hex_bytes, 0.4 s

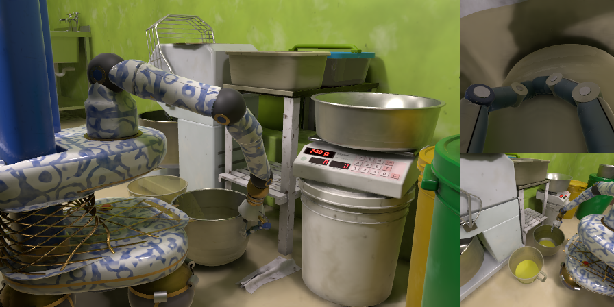R 56 634 1266, -19 93 31, -98 -17 -6, 0, tips 0 -9 142, 9 -3 141, -4 4 146. Camera 769, 0 26 96, 100 -1 0

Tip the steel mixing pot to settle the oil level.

80880580180F807802E71800800800800800800800800800
